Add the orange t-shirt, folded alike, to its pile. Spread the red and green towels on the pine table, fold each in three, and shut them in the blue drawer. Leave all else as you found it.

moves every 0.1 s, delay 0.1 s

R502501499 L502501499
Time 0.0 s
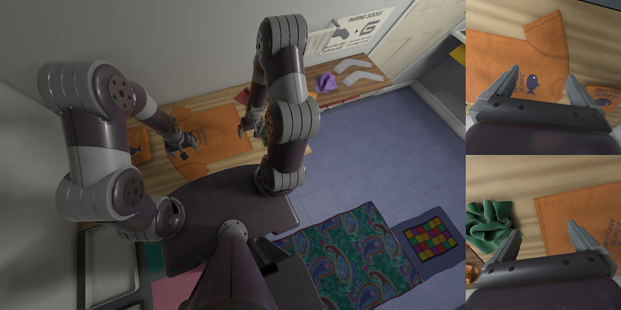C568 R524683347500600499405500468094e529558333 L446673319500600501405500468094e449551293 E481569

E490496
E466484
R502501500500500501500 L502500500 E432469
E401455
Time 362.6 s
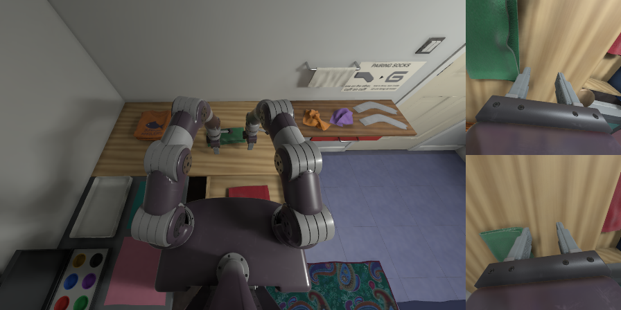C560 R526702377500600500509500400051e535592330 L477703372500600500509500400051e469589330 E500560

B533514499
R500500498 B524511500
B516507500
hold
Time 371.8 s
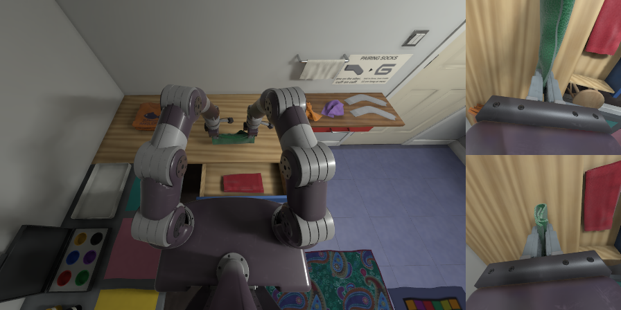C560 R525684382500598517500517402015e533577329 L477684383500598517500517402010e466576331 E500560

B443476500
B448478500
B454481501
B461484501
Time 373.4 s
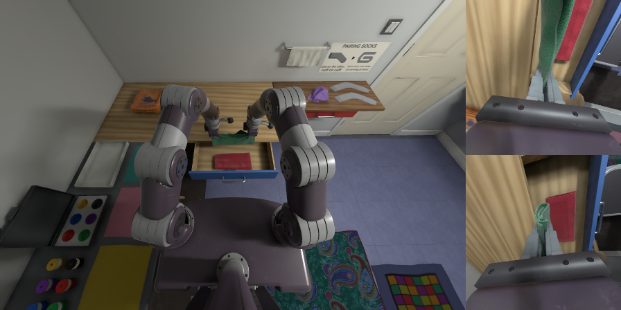C560 R525685382500599517500517401015e535577326 L477684383500599517500517401010e467576327 E500560

hold
hold
hold
hold
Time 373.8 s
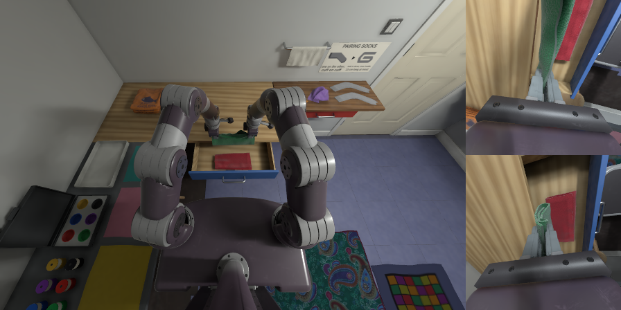C560 R525685382500599517500517401015e535577326 L477684383500598517500517402010e467576327 E500560

hold
hold
hold
hold
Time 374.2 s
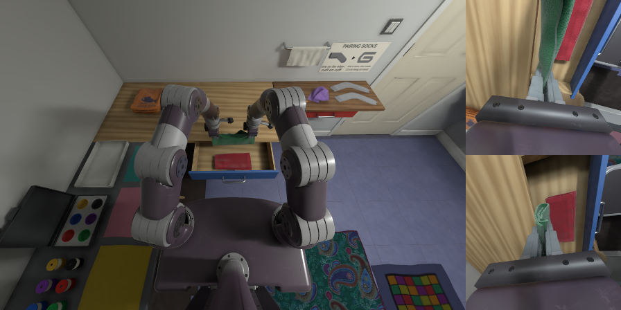C560 R525685382500599517500517401015e535577326 L477684383500599517500517401010e467576327 E500560

hold
hold
hold
hold
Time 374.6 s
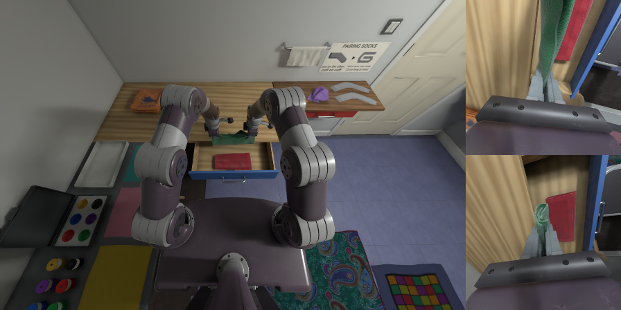C560 R525685382500599517500517401015e535577326 L477684383500599517500517401010e467576327 E500560

hold
R500510500 L500510500
R500519501 L500519502
R500524502 L500524503
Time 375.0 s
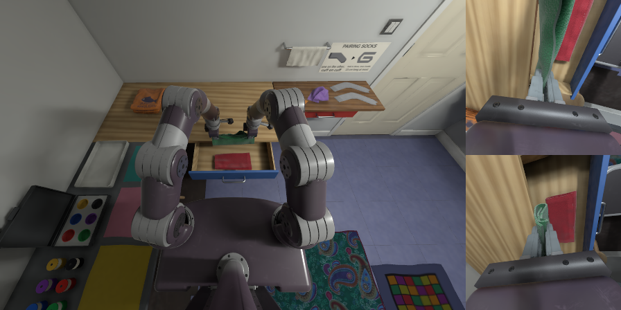C560 R525688383500599517500517401015e535578327 L477687383500599517500517401010e467577328 E500560

R500525502 L499525503
R500526502 L499527503501501500500
R500527502501501500500 L500527503
R500531503 L500531503
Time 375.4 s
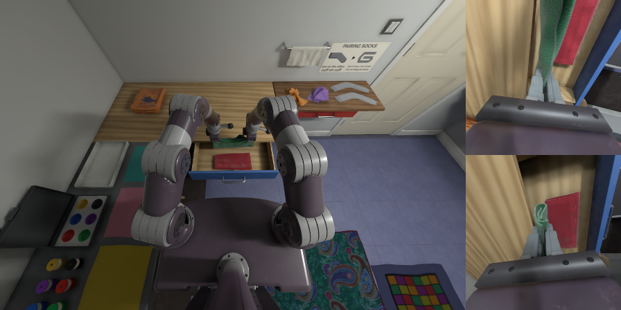C560 R525699384500599517500517401015e534587330 L477698385500599517499517401010e468586332 E500560

R500533503 L500534503
R501534503 L500534503
R500532502 L500532502
R500526500 L499526500
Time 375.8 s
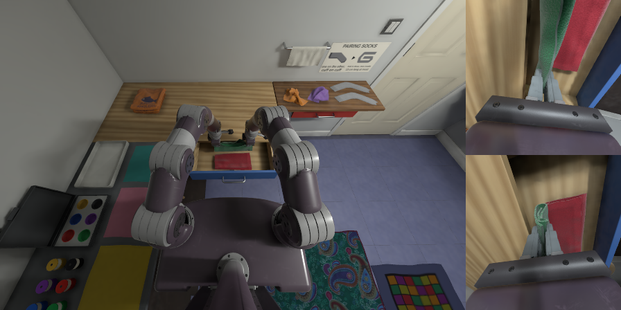C560 R526713385500599517499517401015e534599333 L477713386500599517499517401010e468599335 E500560

R500520498 L499520498
R500517496 L500517496
R500517495 L500517495
R500519494499500500500 L500519493499501500500
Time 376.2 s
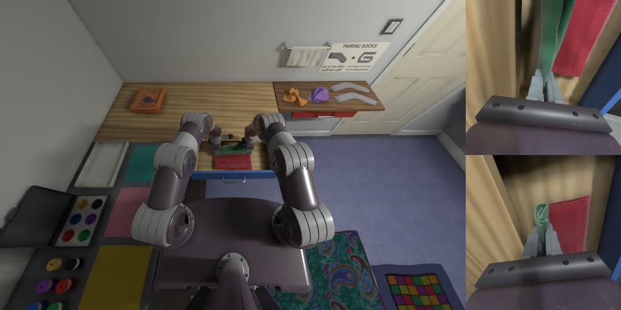C560 R525722385500598517499517402015e533608335 L477722386500598517499517402010e469608336 E500560

R500522490498500500500 L500521490498500500500
R500522488498500500500 L500522487498500500500
R500522486498500500500 L500522486498501500500
R500520484498500500500 L500520484497501500500
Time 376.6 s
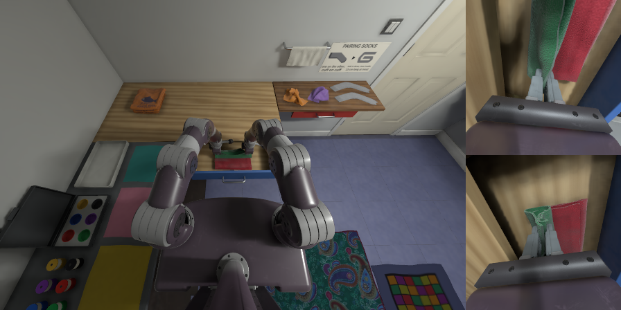C560 R525732380500599514499514401015e533616335 L477731381500599515499515401010e469615336 E500560

R500517483497500500500 L500517483497500500500
R500515482496501500500 L500515483497500500500
R500513483497501500500 L500513483497500500500
R500511484497500500500 L500510483497500500500
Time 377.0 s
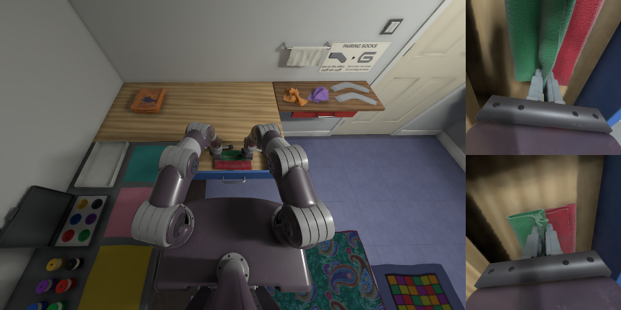C560 R525739373500600510498510400015e532621334 L477738375500599510499510401010e469620335 E500560

R500509485497500500500 L500509484497500500500
R500507485498500500500 L500507485497500500500
R500506487498500500500 L499506486497500500500
R500504492 L499503492
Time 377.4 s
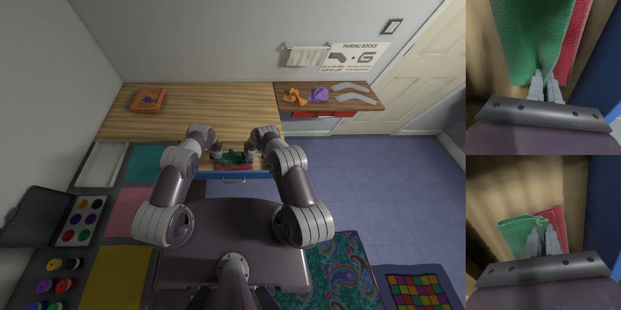C560 R525742367500600506499506400015e532623333 L477742368500600506499506400010e470622335 E500560

R501502496 L500502496
hold
hold
hold
R500501499
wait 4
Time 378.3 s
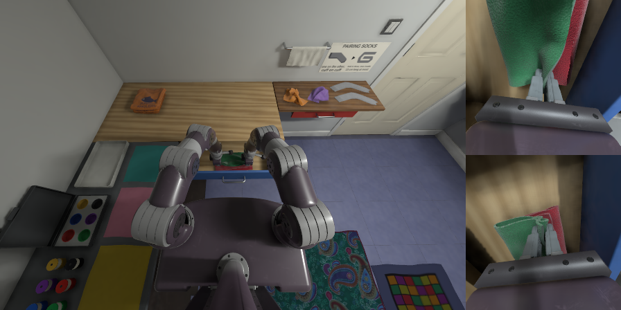C560 R525743366500600505499505400015e532623333 L477742367500600505499505400010e470622335 E500560

R500502498499500500500 L499502497498500500500
R500503496498500500510 L500503495498500500510
R500502496 L500502496499500500505
R500500497500500500513 L500500497499500500510
R500498497 L500499497
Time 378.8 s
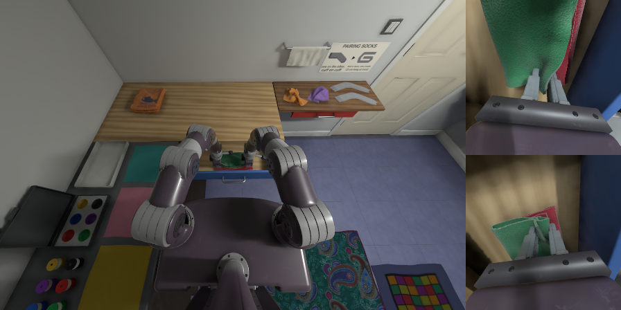C560 R525743365500600503499503400025e532623333 L477743366500600504499504400019e470622335 E500560

R500498497500500500512 L500498497500500500525
R500497498 L500496498
R500494498500500500512 L500495498500500500512
R500491498 L500492498
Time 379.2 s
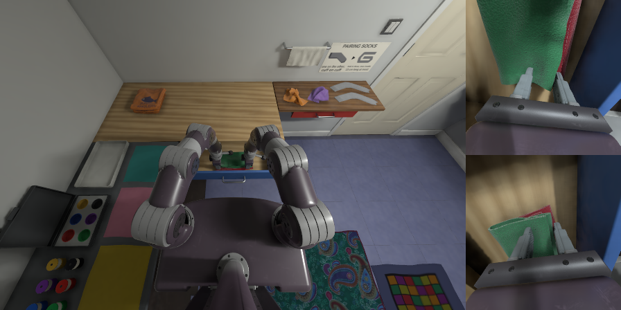C560 R525742364500600504499504400043e532622333 L476741365500600503499503400042e470621335 E500560

R500488498 L500488498
R500478499 L500478499
R500469499 L500469500
R500467499 L500467500
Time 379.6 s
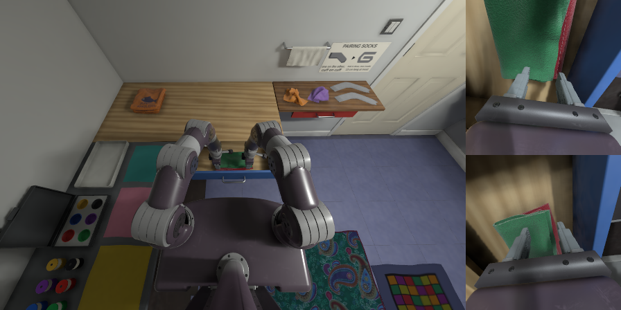C560 R525735363500600504499504400055e532615333 L476735364500600503499503400054e470614335 E500560

R500470498 L500470498
R500473498 L500473497
R500477498 L500477497
R500488498 L500488498
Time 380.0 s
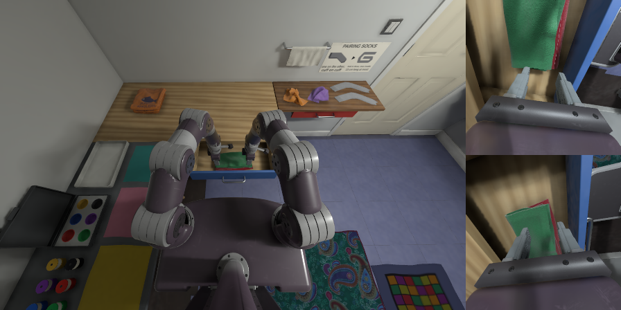C560 R525721363500600504499504400055e532601332 L476721364501600504499504400054e470601334 E500560

R500497498 L500497499
hold
hold
R499498487500500500497 L495495491499500501500
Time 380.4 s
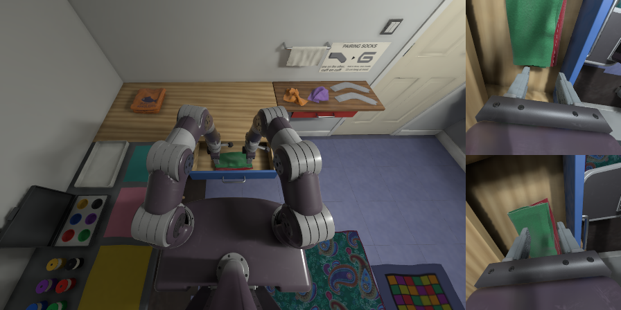C560 R525718363500600503499503400055e532598331 L476718364500600503499503400054e470597333 E500560

R498494474500500500496 L491489482498500501500
R497494469 L489487478497500500500
R496496470 L489488479497500500500
R496498472499500501500 L489489480496500500500
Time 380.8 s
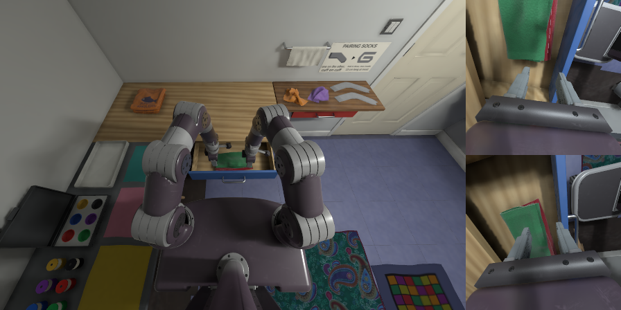C560 R524716354500600504499504400051e530593329 L473713358500600501499501400054e468592332 E500560

R495500474500500501495 L489490481496500500500
R493501476503500502500e495495486 L489491481497500500500e496492499
R492501477505500503497 L490492481497500501500
R490502477506500504500 L490491481497500500500
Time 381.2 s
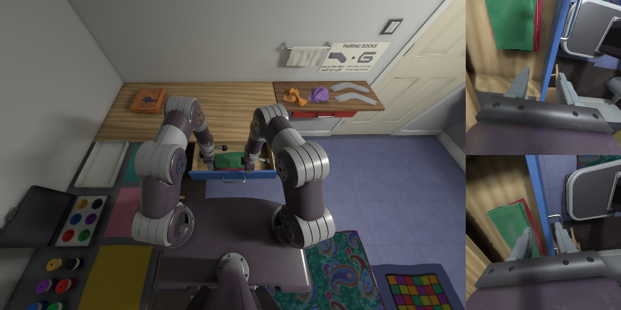C560 R522715343498600506499506400046e528590324 L468709350500600496499496400054e465586330 E500560

R487505475507500505500 L489491480497500500500
R489505481506500504500 L491493485
R495503491e521516434
Re526515435
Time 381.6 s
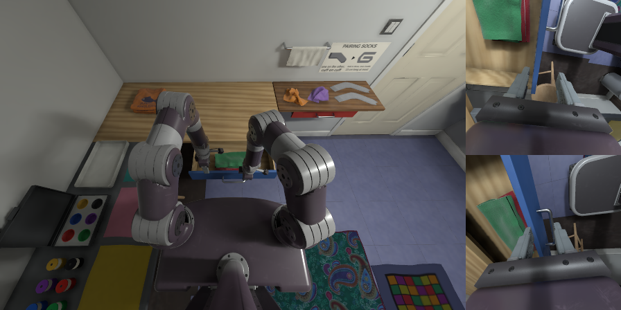C560 R518716334493599516498515401043e524591319 L464704343500600493499493400054e462581328 E500560

Re527516433
R501502498500500499497 L500500498499500500500
R496504494503500501500 L496498493498500500500
R488505489506500504500 L493496489498500500500
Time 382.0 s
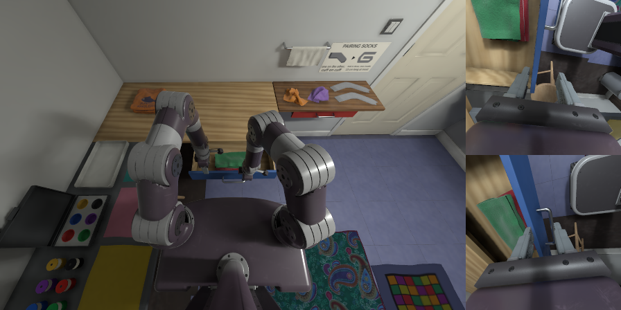C560 R517717333493599516498516401039e524591319 L463704342500600492499492400054e461581328 E500560

R485506488508500503500 L493496487498500500500
R486509492510500499497 L494496488498500500500
R487513495511501497500 L494496490
R487516496511501497500 L495497490498500500500
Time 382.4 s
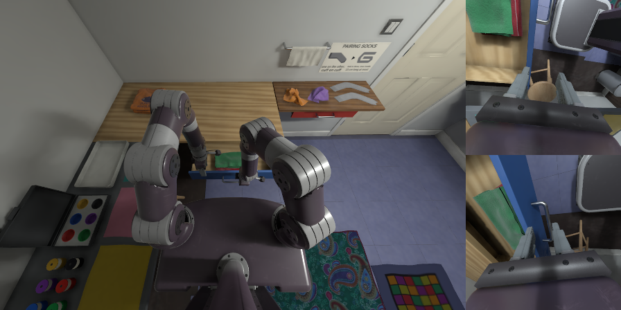C560 R512719330491596527498527404037e517595315 L461702337500599489499489401054e459578327 E500560

R487518496512501497500 L496498491
R487520497512501496496 L496498492498500500500
R487523499512501496500 L497498494498500500500
R486525500512501497500 L498499495498500500500
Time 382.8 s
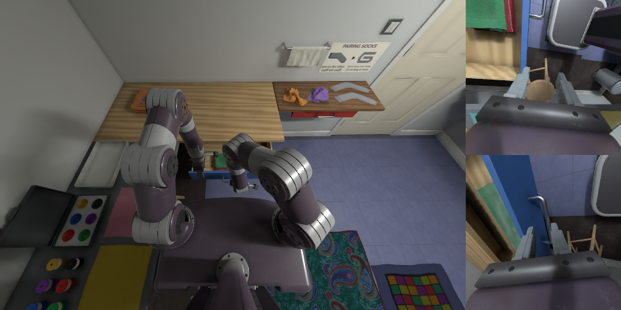C560 R507727329497590543498543410033e504606308 L458701334500599486499486401054e458577326 E500560

R490519499509501498500e510525462 Le499499501
hold
hold
hold
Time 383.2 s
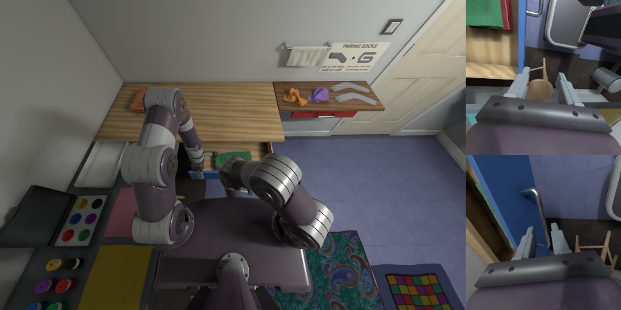C560 R503734329501584555499555416033e504617296 L458700333500599484499484401054e457576327 E500560

hold
hold
R500507502500500500497
R501514505500500500496
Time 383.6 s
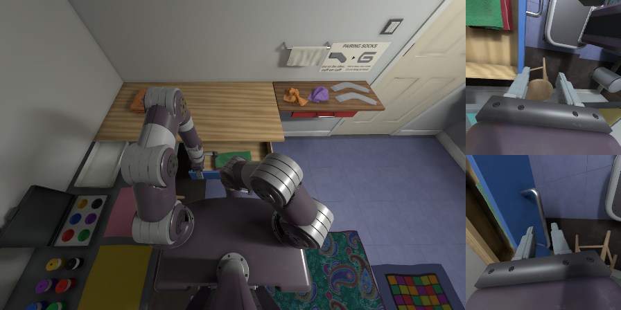C560 R503734329501584554499554416033e504617296 L458700333500599484499484401054e457576326 E500560

R501516507
R500515508
R500512507
R501508504
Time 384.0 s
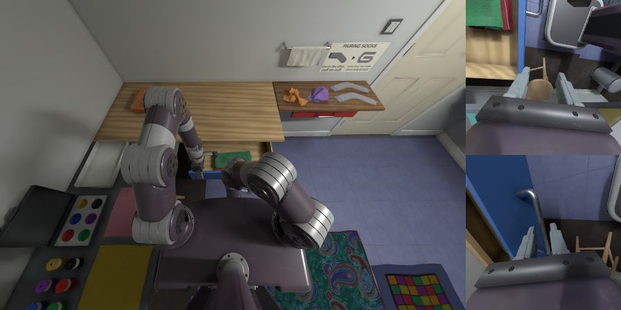C560 R502740332501584554499554416029e505623298 L458700333500599484499484401054e457576326 E500560

R501504502
R500502500501500500497
hold
R500501499500500500475
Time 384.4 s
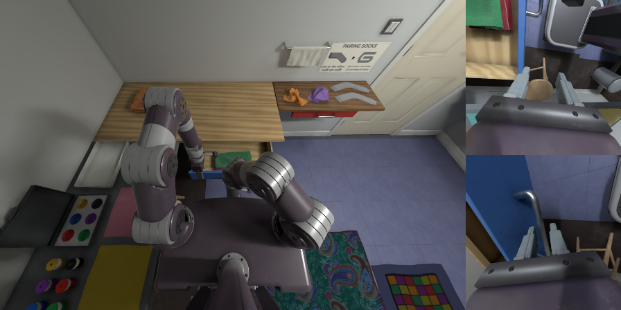C560 R503742334501584555499555416025e505625299 L458700333500599484499484401054e457576326 E500560

hold
hold
R501502498
hold
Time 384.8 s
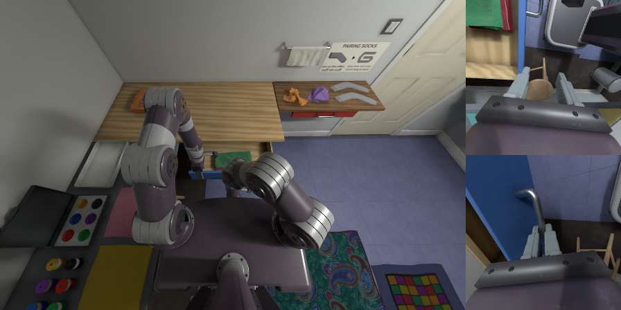C560 R502742334501583555500555417012e505625299 L458700333500599484499484401054e457576326 E500560

hold
R501502500500501501500
R501502503501501501500
R501502508502501501500
R501501515503502501500
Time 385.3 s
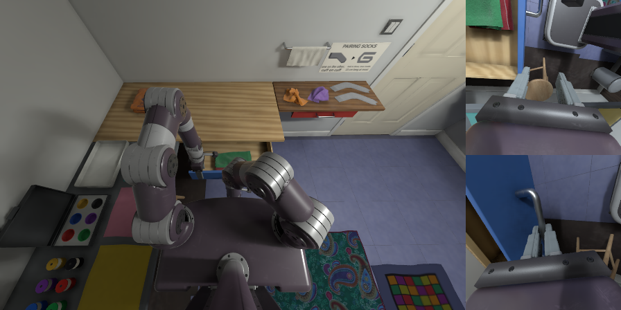C560 R503742335501583555501555417012e505626300 L458700333500599484499484401054e457576327 E500560

R501501523505502501500
R502501528507502501500
R502501532508502501500
R502500534509503501500
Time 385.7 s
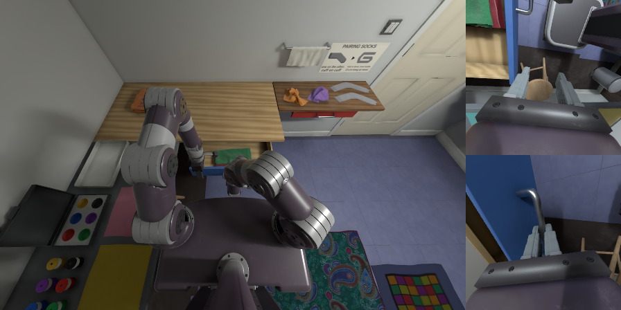C560 R503742343500580560502560420012e507627303 L458700333500599484499484401054e457576327 E500560

R502500537510503501500
R503499540510503501500
R503499540510503501500
R503498540511503501500
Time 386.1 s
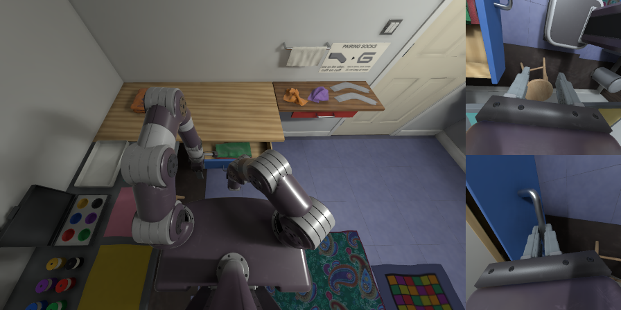C560 R503742357499572569501569428012e510633307 L458700333500599484499484401054e458576327 E500560

R503498540511503501500 L501501500
R504498540511503501500
R504497539511503501500
R504497537510503501500e509518504 Le500499500
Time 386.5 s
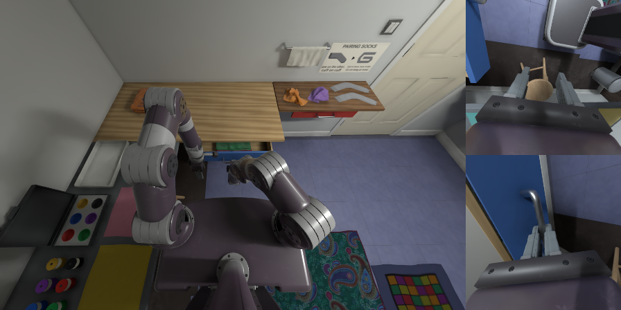C560 R503742372499562579501579438012e514640310 L458700333500599484499484401054e458576327 E500560

R504496536508503501500
R504496534507503501500
R504496532
R504496530
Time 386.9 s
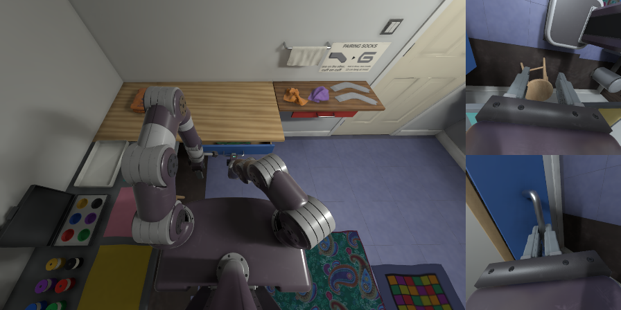C560 R503742385500555584501584445012e517647312 L458700333500599484499484401054e458576327 E500560

R504496527
R504496524
R505496520
R505496517
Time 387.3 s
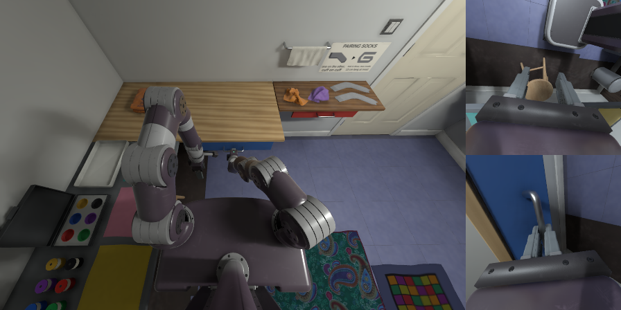C560 R503742394500555584501584445012e519651315 L458700333500599484499484401054e458576327 E500560

R505496515
R505496513
hold
hold
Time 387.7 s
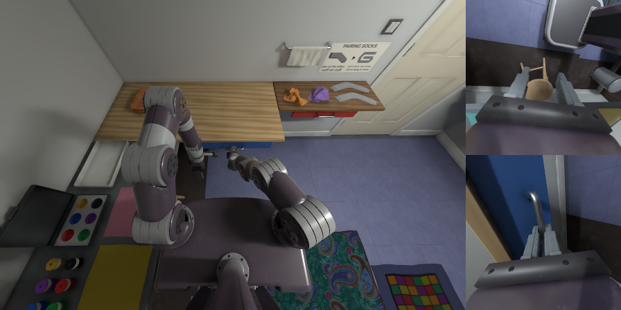C560 R503742397500555584501584445012e520653316 L458700333500599484499484401054e458576327 E500560

hold
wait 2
R504496510
R504496514
R504496516
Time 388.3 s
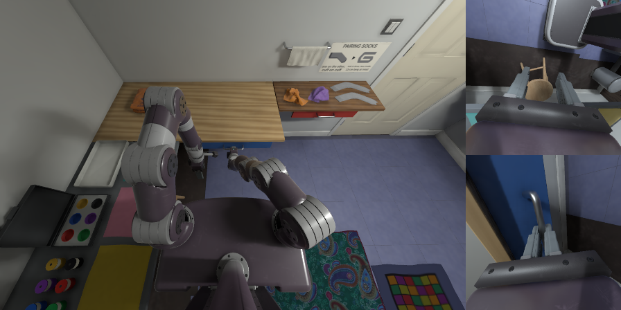C560 R503742398500554584501584446012e520653316 L458700333500599484499484401054e458576327 E500560

R504496515
R504497514
R504497513
R504497511e504506498
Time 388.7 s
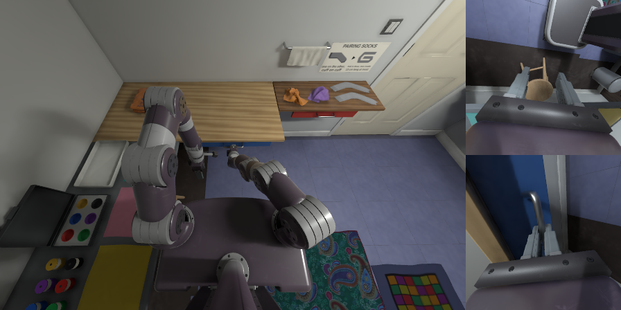C560 R503742402500554584501584446012e521656317 L458700333500599484499484401054e458576327 E500560

R504497509e504505498
Re503502500
hold
hold
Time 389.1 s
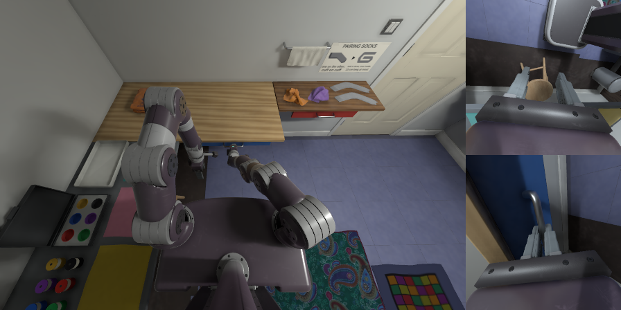C560 R503742403500554584501584446012e521658316 L458700333500599484499484401054e458576327 E500560

L501502500
R503496506e499497504 L501505500e500504498
Re498494507 L501510499e500508497
Re498495508 L501513499e500512497
Re499497507 L501515499e500515499
